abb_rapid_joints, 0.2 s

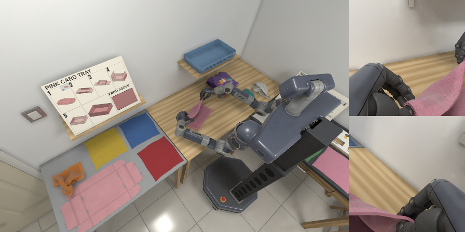R joints 21 35 -47 77 41 -47 -3, 607 -16 106, 15 34 -93, 86 42 29, 0, tips 16 38 126, 23 52 126, 4 53 126, -12 47 121, -28 49 109. L joints -7 20 42 81 52 -81 -35, 536 193 93, 11 -70 -71, -96 11 -26, 2, tips 13 -42 122, 21 -58 125, 4 -59 125, -13 -54 122, -27 -56 109. Torso joints 582. Base. Camera -60 753 1225, 47 -34 -81, -56 -83 2
T_ROB_R: MoveAbsJ [20.7,34.8,-46.8,76.7,40.8,-47.1,-3.0], vmax, fine, tool0;
T_ROB_R: g_MoveTo 0.0;
T_ROB_R: Set_thumb [16.0,38.4,125.7];
T_ROB_R: Set_index [23.1,52.4,126.4];
T_ROB_R: Set_middle [4.2,52.7,126.4];
T_ROB_R: Set_ring [-12.5,46.9,121.2];
T_ROB_R: Set_little [-27.5,48.5,109.3];
T_ROB_L: MoveAbsJ [-6.8,19.5,42.0,80.7,51.7,-81.1,-34.6], vmax, fine, tool0;
T_ROB_L: g_MoveTo 1.6;
T_ROB_L: Set_thumb [13.4,-41.7,122.4];
T_ROB_L: Set_index [20.8,-57.8,124.9];
T_ROB_L: Set_middle [3.9,-58.8,124.7];
T_ROB_L: Set_ring [-12.6,-54.2,122.0];
T_ROB_L: Set_little [-27.1,-55.6,108.9];
Set_torso [581.8];
Set_base [0.0,0.0,0.0];

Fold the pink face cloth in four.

T_ROB_R: MoveAbsJ [24.5,28.7,-47.8,80.5,41.2,-42.8,-9.1], vmax, fine, tool0;
T_ROB_R: g_MoveTo 0.2;
T_ROB_R: Set_thumb [17.2,61.2,117.2];
T_ROB_R: Set_index [20.2,39.0,121.1];
T_ROB_R: Set_middle [4.9,45.6,122.8];
T_ROB_R: Set_ring [-12.5,47.5,122.1];
T_ROB_L: MoveAbsJ [-8.2,16.0,42.0,82.6,55.9,-79.4,-41.6], vmax, fine, tool0;
T_ROB_L: g_MoveTo 0.0;
T_ROB_L: Set_thumb [16.7,-52.9,118.0];
T_ROB_L: Set_index [20.5,-50.3,122.1];
T_ROB_L: Set_middle [4.2,-55.9,123.3];
T_ROB_L: Set_ring [-12.6,-54.1,122.0];
T_ROB_L: Set_little [-27.0,-55.5,108.9];
